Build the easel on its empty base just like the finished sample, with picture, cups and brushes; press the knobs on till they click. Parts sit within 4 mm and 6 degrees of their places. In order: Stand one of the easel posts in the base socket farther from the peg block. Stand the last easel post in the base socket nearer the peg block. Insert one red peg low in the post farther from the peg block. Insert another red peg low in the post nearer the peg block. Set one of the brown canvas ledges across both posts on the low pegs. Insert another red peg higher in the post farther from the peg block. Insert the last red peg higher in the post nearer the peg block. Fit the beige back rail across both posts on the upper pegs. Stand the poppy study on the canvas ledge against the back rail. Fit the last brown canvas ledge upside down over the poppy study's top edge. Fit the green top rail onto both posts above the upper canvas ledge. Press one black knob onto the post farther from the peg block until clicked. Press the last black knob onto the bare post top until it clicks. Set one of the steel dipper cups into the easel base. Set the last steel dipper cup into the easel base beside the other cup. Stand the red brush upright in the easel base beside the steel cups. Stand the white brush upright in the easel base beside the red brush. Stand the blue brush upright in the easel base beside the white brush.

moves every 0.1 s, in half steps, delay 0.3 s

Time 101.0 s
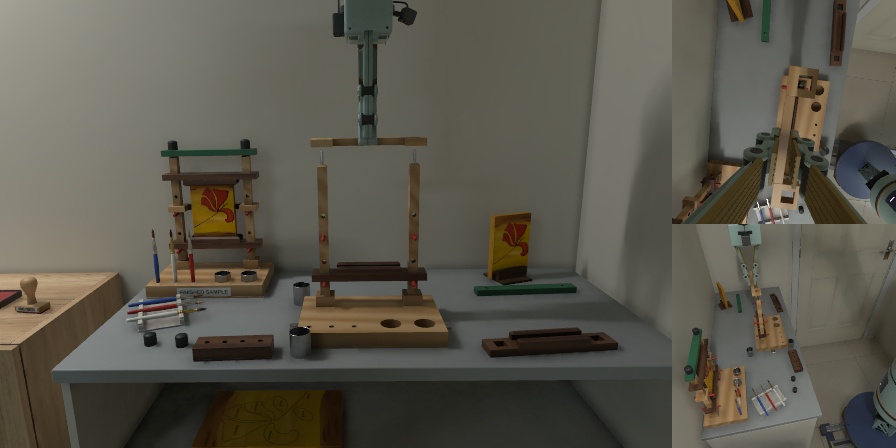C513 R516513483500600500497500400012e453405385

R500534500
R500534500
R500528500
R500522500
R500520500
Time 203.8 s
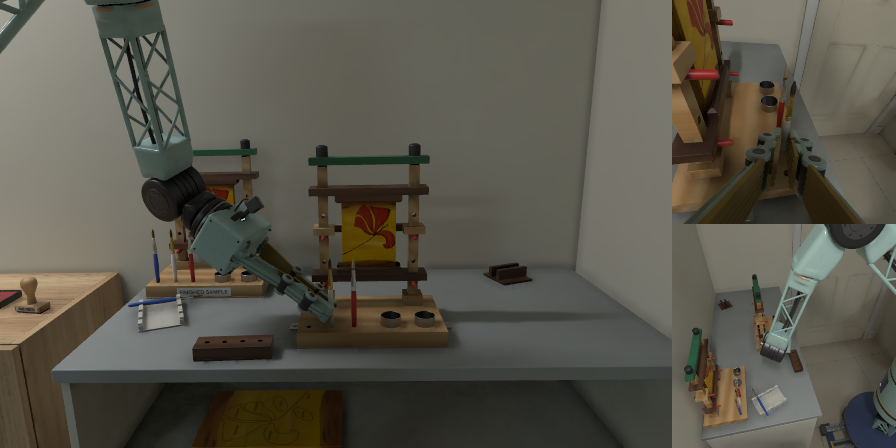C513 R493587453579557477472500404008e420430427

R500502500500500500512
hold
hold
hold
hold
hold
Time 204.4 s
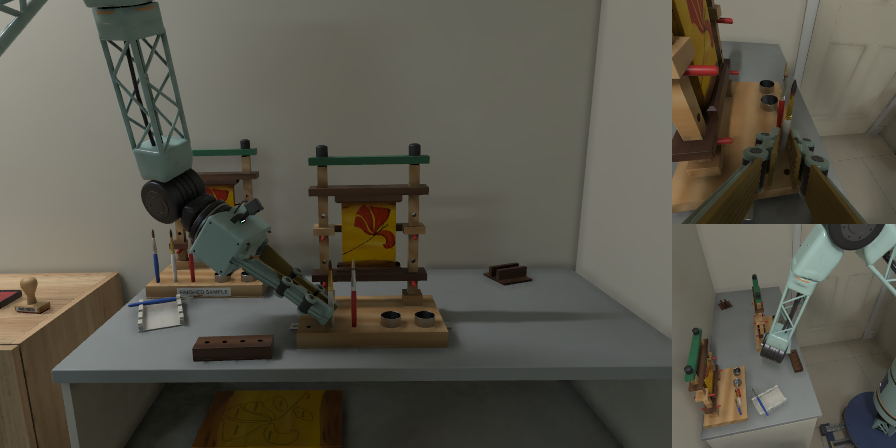C513 R493587453579557477472500404021e420430427

hold
hold
hold
hold
R485490505
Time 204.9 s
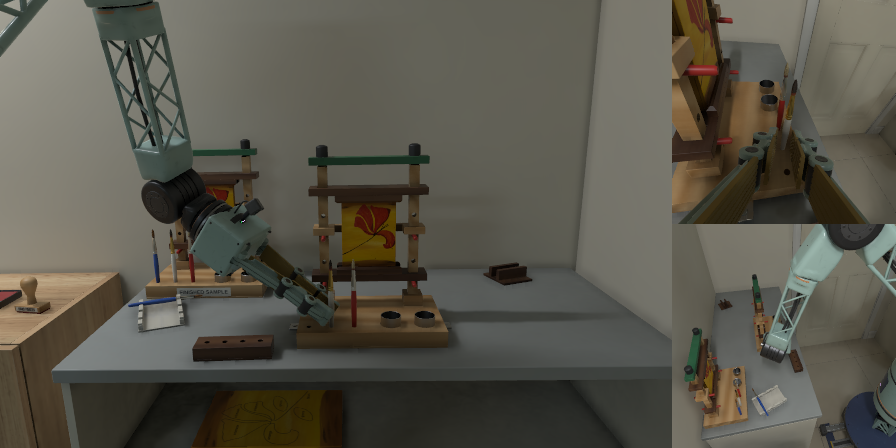C513 R493587453579557477472500404021e420430427

R469478509
R452472514501500504500
R445476520500498508500
R428486528498492519500
R415498535498488529503
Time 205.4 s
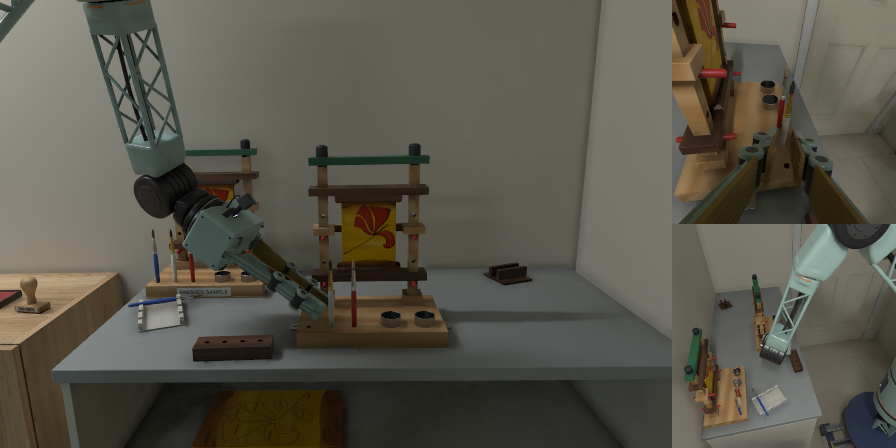C513 R487584455578558478473500404021e416427425

R415502535499486535500
R419504534498486537505
R425504533498486539500
R425506533500486539500
R429504530500486539500
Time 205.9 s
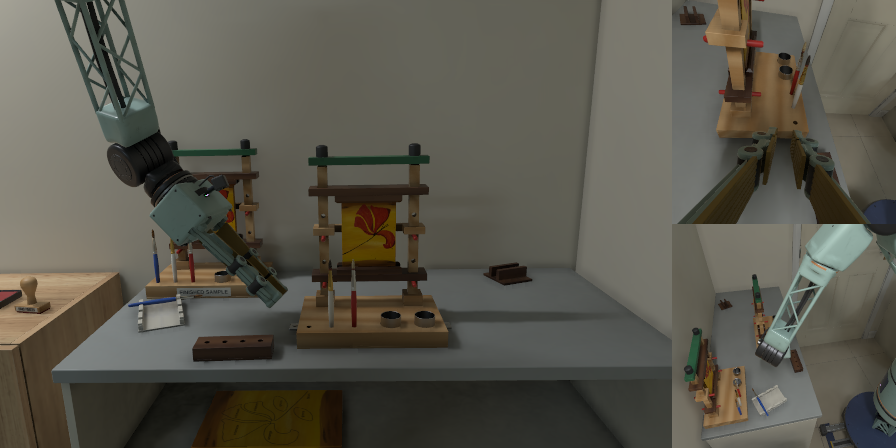C513 R466582464565575484484492402026e408418416

R429504530498484539504
R433504529501484541500
R433504529501486541500
R435504530501486541500
R433504533501486541504
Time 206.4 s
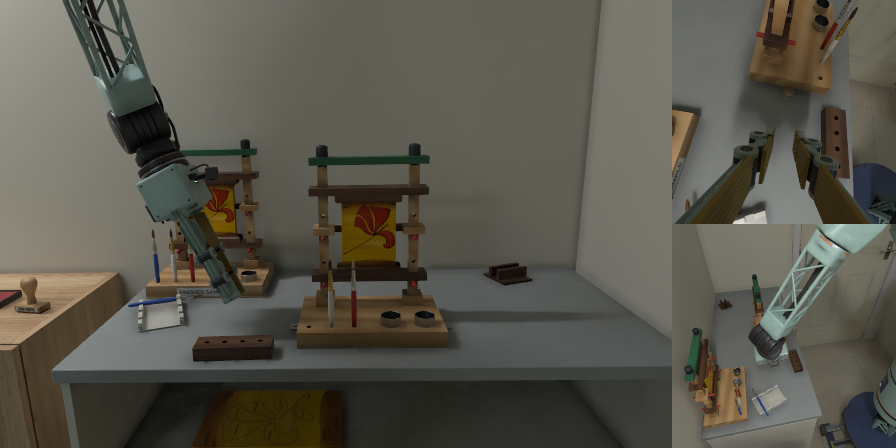C513 R444583472536593490504488401030e409412409

R433502533500486539500
R432502535500486539500
R430502538501486541500
R429502540501486541500
R427502542501486541500
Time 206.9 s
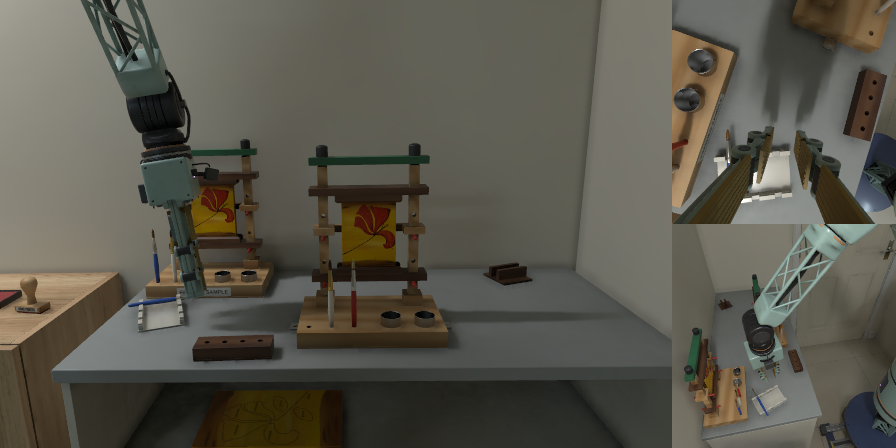C513 R427584480509599492519490402034e412412409

R427500542502486538500
R442500535502490530500
R459500527501494522500
R481500514501498514500
hold
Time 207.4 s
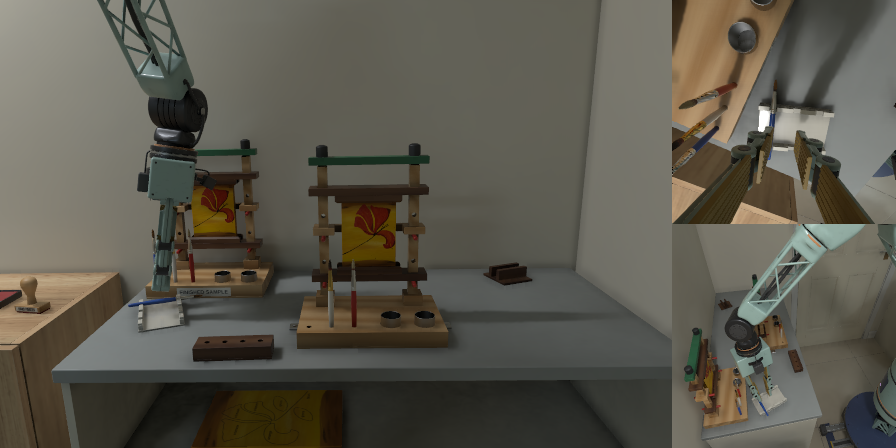C513 R408584491480597490534498406034e415418416

hold
hold
R500514500
R502530500
R502538500
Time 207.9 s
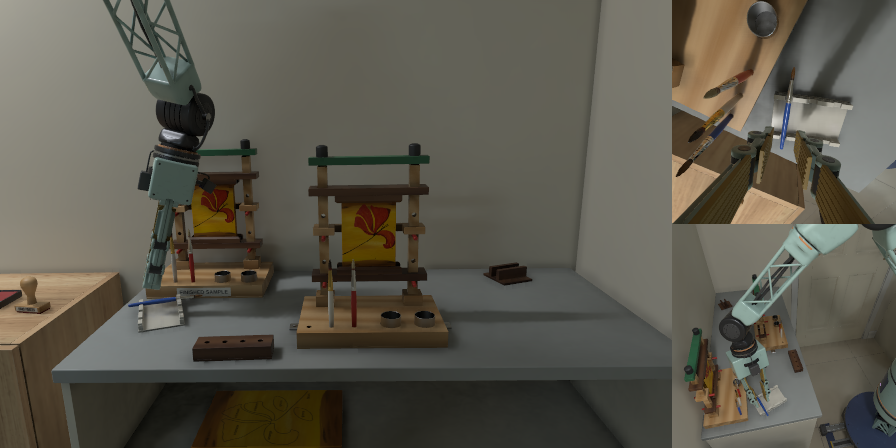C513 R405584493474596490535500406034e417420417

R500536500
R498534500
R500530500
R500516500
hold
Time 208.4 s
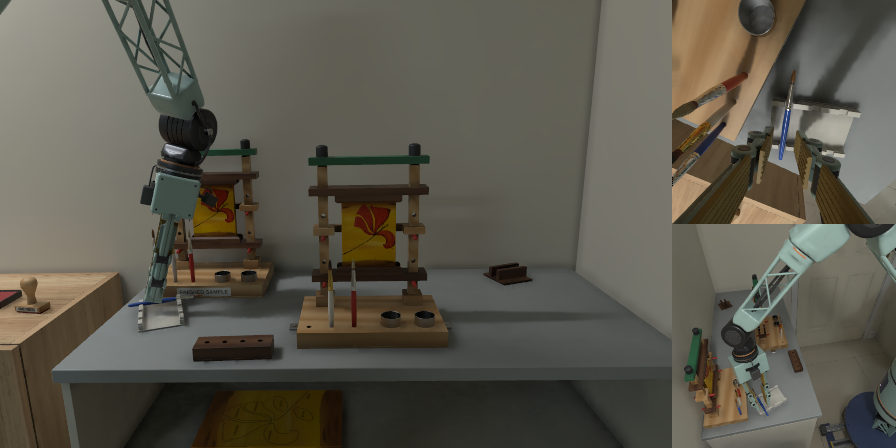C513 R405593493474596490535500406034e417424422

hold
R500500500500500500467
hold
hold
hold
hold
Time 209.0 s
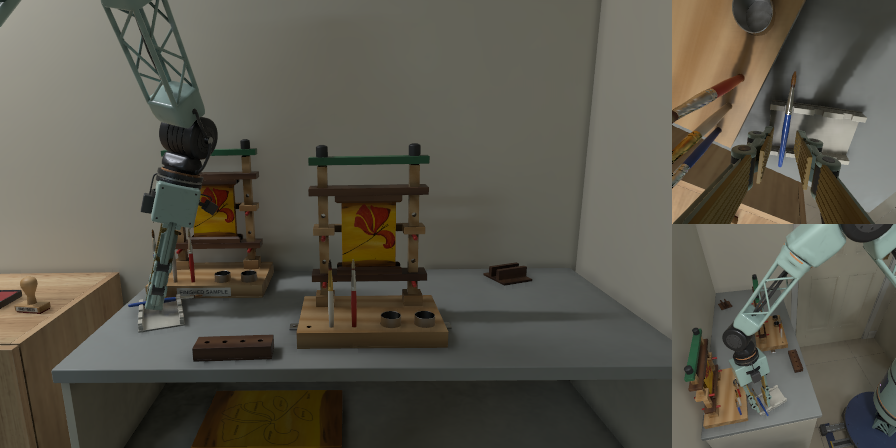C513 R405595493474596490535500406033e417426423

hold
hold
hold
R504484499
R513468493501502496500
R537462480501506484500
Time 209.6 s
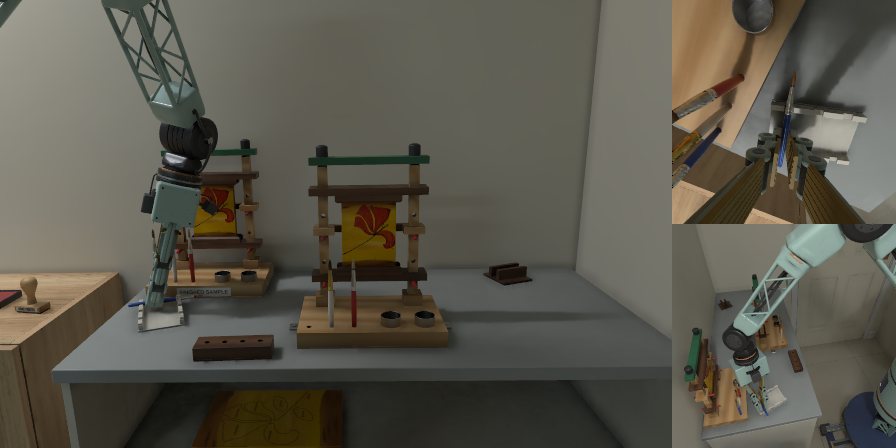C513 R405595493474596490535500406008e418426423

R561466468498508472500
R570468464496508464500
R570470464497510460500
R566472465497510458500
R562474466497510458500
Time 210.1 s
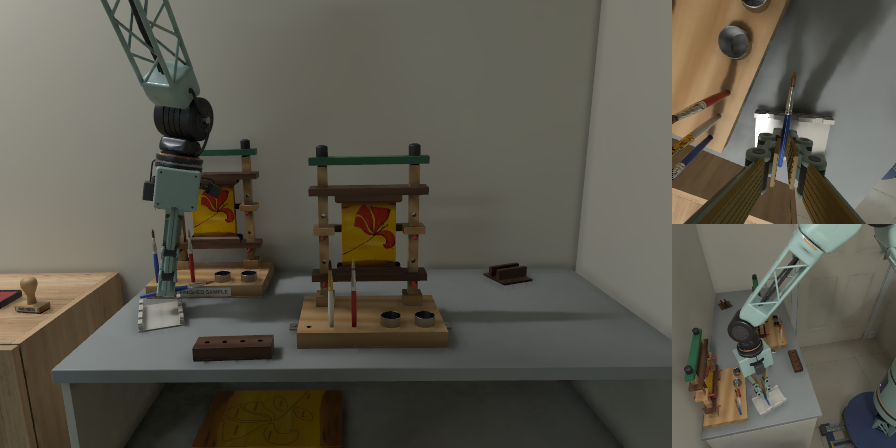C513 R419585486492599492527494404008e416416414

R559476469497510458500
R557478471497510458500
R557480471497510460500
R555482472497510460500
R553484472497512460500
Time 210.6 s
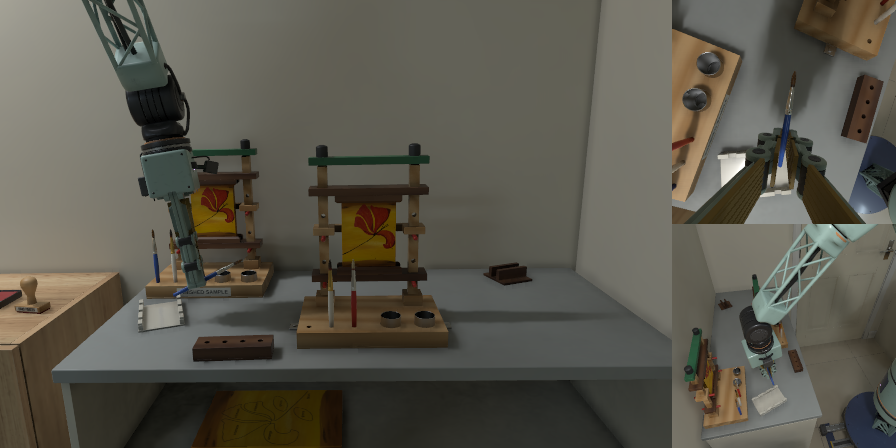C513 R434579478522597491516487402008e410410406

R551486473499512457500
R551488473499510457500
R549490473499510459500
R550490475499510459500
R549494473499510459500
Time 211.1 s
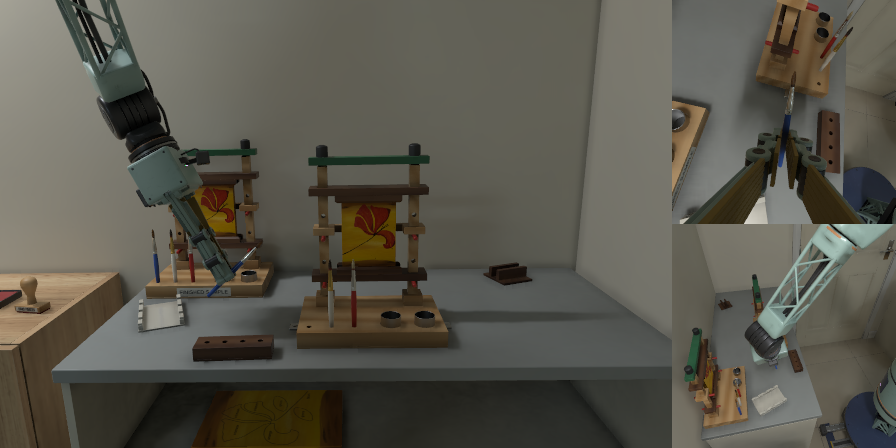C513 R449575470552584487500485401008e404411408

R551498473499510459500
R552498474499510459500
R554502474499512459500
R557506471501512459500
R561510470501510459500
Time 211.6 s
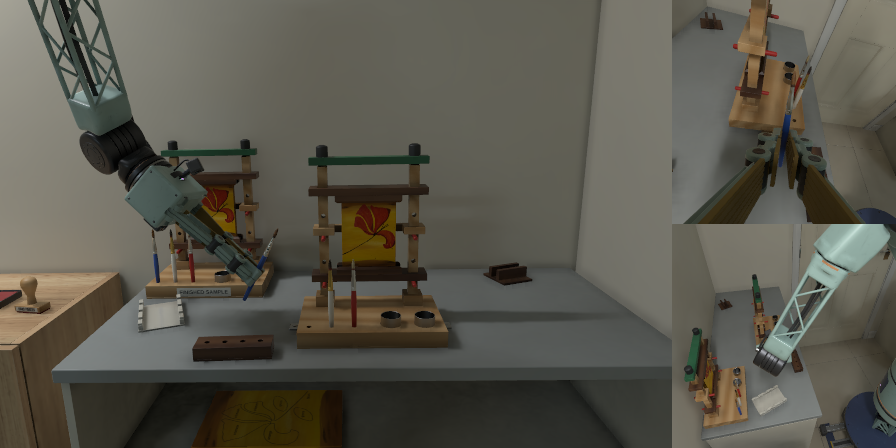C513 R463573463576562482486488402008e400419418

R563514470502508461500
R562518472501508465500
R554518476500506471500
R530522485501502484500
R509524494
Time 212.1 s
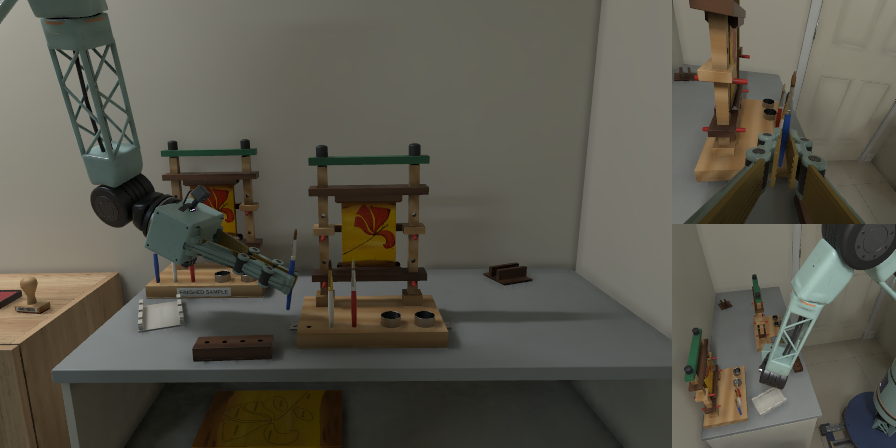C513 R480576455590535474473498404008e403437434

R500516498
R500506500
hold
hold
hold
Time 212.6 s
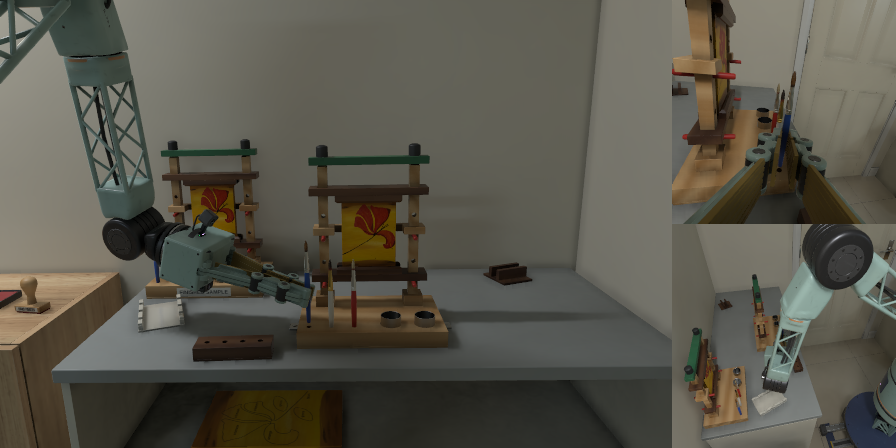C513 R484580454592528474473500404008e405444440

R500502500
R500504500
R500508500
R500510500
R500510500
R500510500
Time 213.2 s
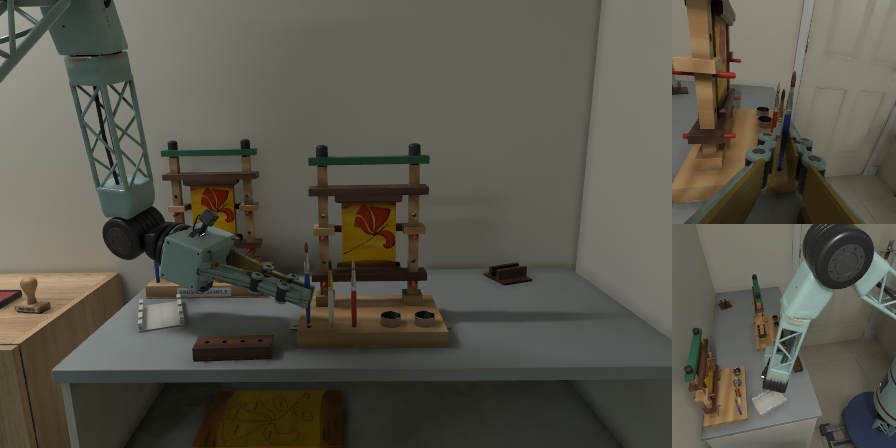C513 R484581454592528474472500404008e405445440

R500512500
R500512500
R500510500
R498510500
R498510500
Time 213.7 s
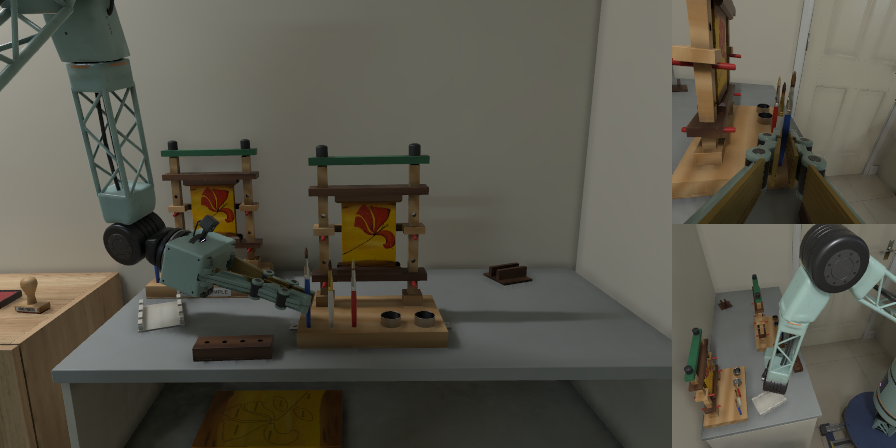C513 R484584454592528473472500404008e405447442

R500510502
R500510502
R500510500
R500510500
R500510500
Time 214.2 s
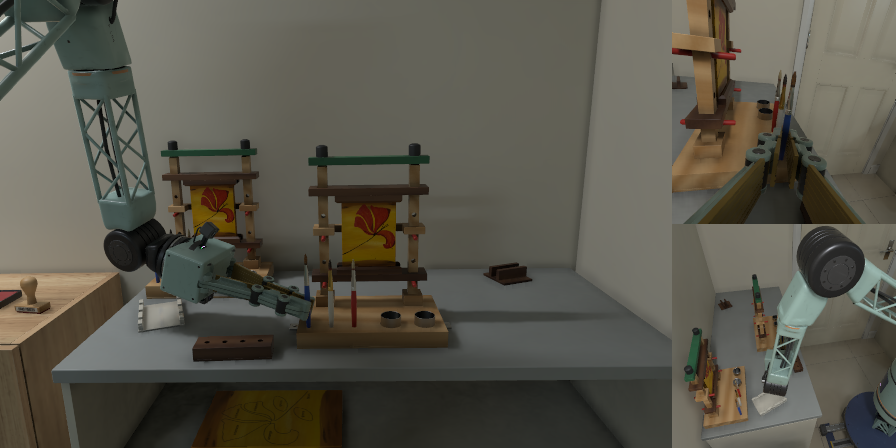C513 R484587454592528473472500404008e405450443

R500508500
hold
hold
R500500500
hold
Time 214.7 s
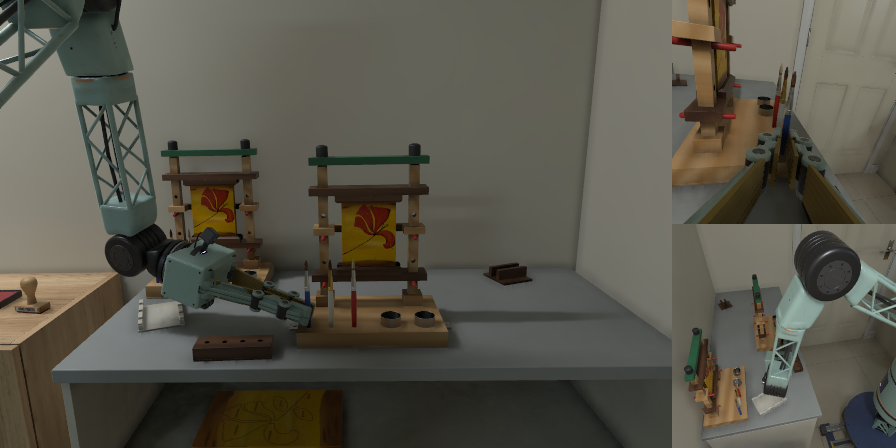C513 R484589454592528474472500404008e405452445

R500500500500500500500
hold
R500500500500500500512
R500500500500500500500
hold
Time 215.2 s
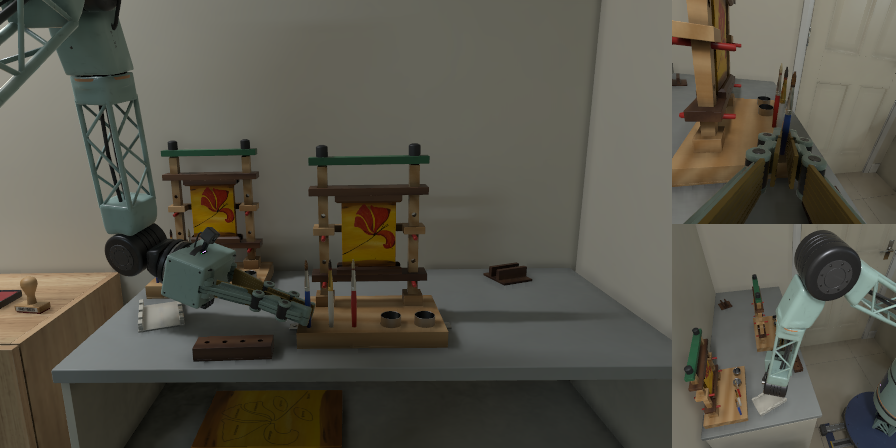C513 R484589454592528474472500404008e405451444

hold
hold
hold
hold
hold
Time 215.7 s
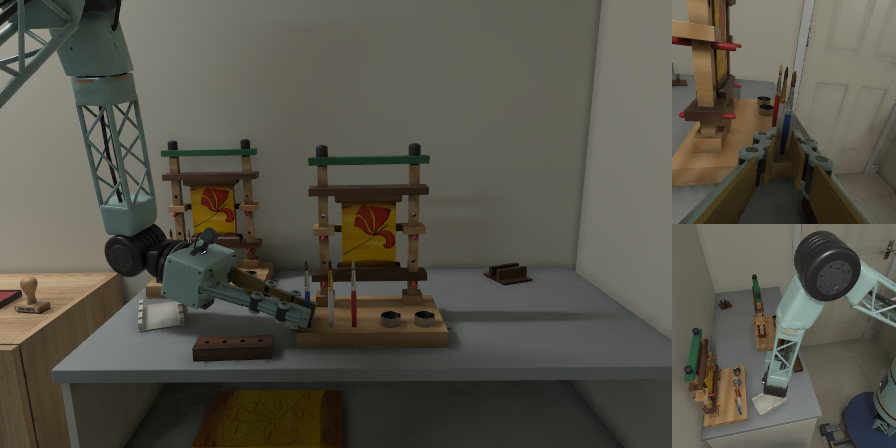C513 R484589454592528474472500404020e405451444

hold
hold
R487496505
R471494508
R457488511
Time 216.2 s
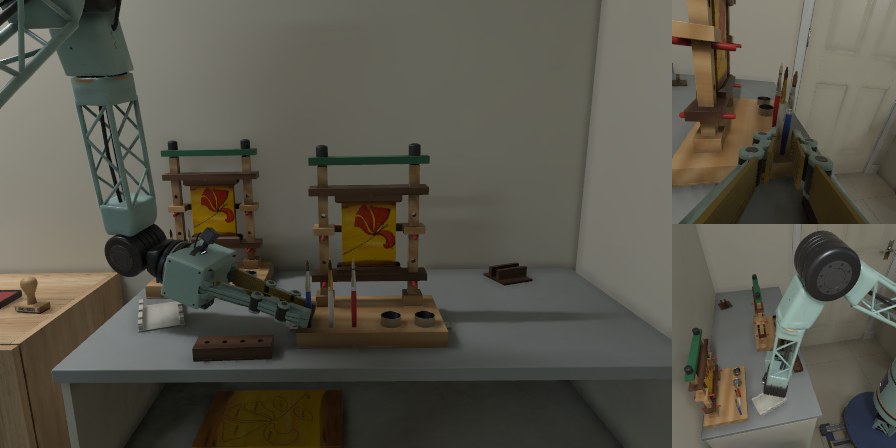C513 R484589454592528474472500404020e405451444

R455482510500502500507
R461464490
R470446468500500500538
R473432453502500502500
R471430451502502502540
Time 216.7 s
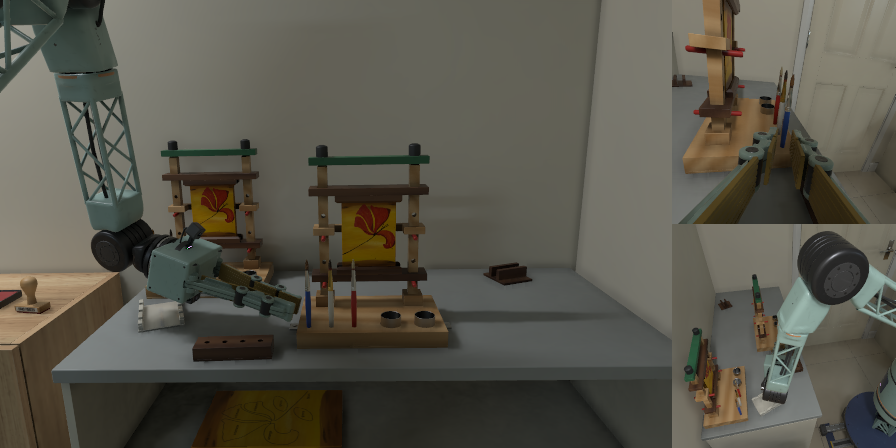C513 R474585456592528473472500404025e397448442

R473430451500504500530
R476436456498504498500
R482452465
R489470478
R496486489
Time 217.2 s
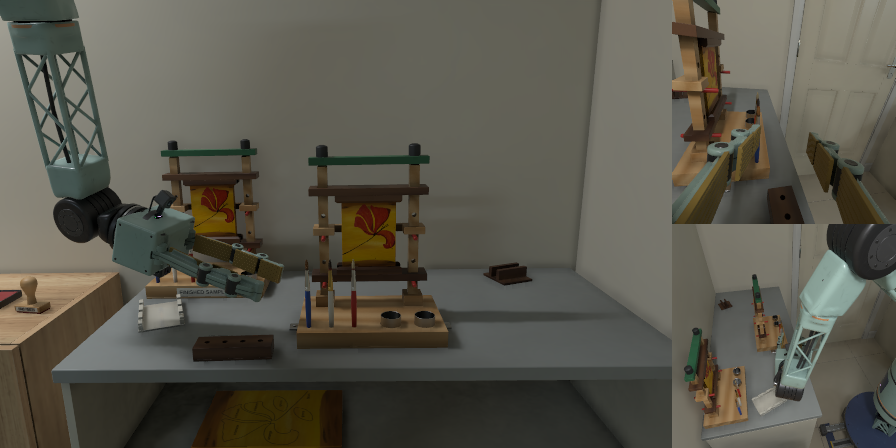C513 R466565442592529475473501404080e392428426

R499496496498502498500
hold
hold
hold
hold
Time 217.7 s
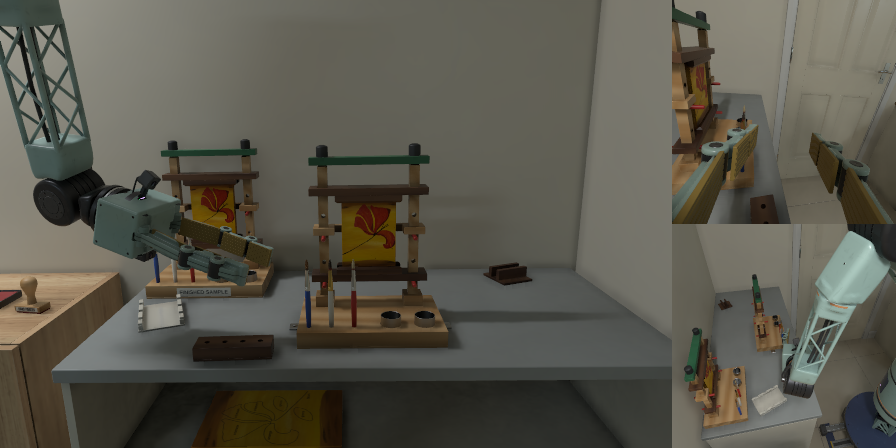C513 R465561439592529474473500404080e391425423

hold
hold
hold
hold
hold
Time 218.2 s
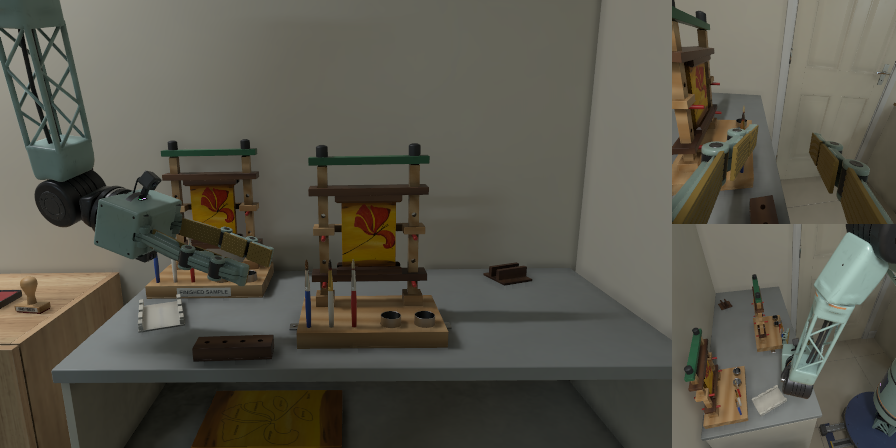C513 R465561439592528474472500404080e391425423

hold
hold
hold
hold
